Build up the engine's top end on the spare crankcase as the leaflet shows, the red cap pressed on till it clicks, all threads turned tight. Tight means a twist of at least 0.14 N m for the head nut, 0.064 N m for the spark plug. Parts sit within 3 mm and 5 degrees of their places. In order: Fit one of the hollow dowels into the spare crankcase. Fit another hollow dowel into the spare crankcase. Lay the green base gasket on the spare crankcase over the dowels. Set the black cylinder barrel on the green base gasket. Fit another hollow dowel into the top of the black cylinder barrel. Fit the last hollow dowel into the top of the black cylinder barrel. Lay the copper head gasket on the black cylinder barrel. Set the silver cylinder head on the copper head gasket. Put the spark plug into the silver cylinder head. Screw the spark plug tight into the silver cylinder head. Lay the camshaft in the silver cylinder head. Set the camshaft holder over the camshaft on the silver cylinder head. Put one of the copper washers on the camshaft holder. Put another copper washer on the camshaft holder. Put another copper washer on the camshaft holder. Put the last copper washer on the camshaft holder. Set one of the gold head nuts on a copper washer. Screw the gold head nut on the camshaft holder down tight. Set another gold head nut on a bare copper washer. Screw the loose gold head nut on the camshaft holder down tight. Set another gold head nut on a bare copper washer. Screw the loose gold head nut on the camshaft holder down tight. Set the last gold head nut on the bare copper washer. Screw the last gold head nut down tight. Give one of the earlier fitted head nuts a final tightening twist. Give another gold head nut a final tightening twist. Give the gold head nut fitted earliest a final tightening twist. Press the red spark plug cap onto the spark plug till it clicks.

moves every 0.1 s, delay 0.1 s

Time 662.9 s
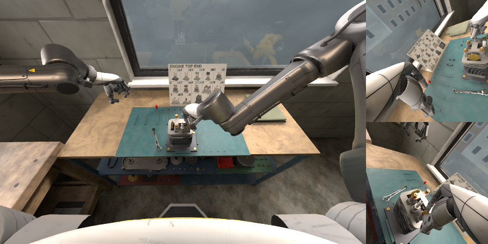C550 R507615342498600503462497592002t518537622i518565624m507547580r489543571e590519328 L427594364500600500442500419013t516470623i518428624m507453580r489456571e355524278 E500550

R500500498500548499500t500506498m500500496r500500497
R500499498501548499500t500506498i501493497m500500497r500500497e446500513
R500499498501548499500t500506499m500500497r500500497
R500499498501539498500t500505499i501495499r500500498
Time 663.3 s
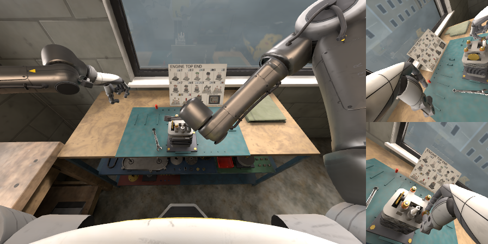C550 R507615342499600503531497595001t518538621i519563623m507547575r489543567e571520333 L427594364500600500442500419013t516470623i518428624m507453580r489456571e355524278 E500550

R501499498500506498500t500501500i500499500m500500501r500500501e490499501
R501499499500472499500t500499500i500501500m500500502r500500502
R502499499500456500500e539498492
R503499499500453500500t500499499i500501499
